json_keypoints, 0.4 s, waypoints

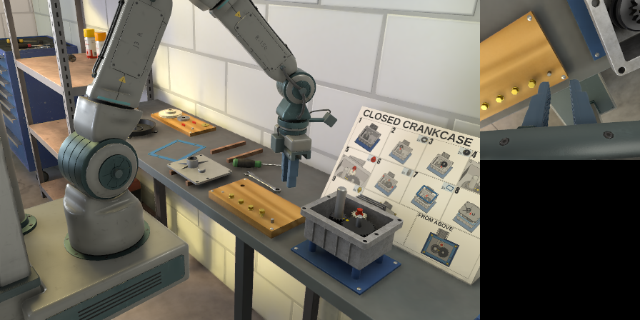R 457 -125 151, 0 0 -100, -43 -90 0, 22. Base. Camera -214 -694 582, 61 68 -40, 75 -66 2
{"arm": {"points": [456.8, -125.7, 271.2, 466.1, -106.5, 151.3, 448.1, -144.4, 151.2]}, "base": [0.0, 0.0, 0.000]}

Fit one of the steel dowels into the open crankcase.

{"arm": {"points": [443.6, -93.4, 190.7, 457.5, -77.3, 70.7, 430.0, -109.1, 70.7]}}
